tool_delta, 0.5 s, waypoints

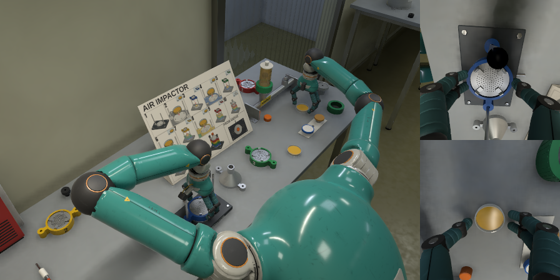R 404 935 1234, -1 100 0, 74 0 -67, 62, tips 0 -40 145, 12 39 146, -12 39 146. L -31 906 678, 0 100 0, -74 0 67, 73, tips 0 46 146, 12 -44 147, -12 -44 147. Base. Camera 957, 0 68 73, 100 0 0

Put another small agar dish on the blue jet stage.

R500500504500500500473t500505500i500495500m500493500 L500500502500500500485t500486499i500512499m500512499 B500500500
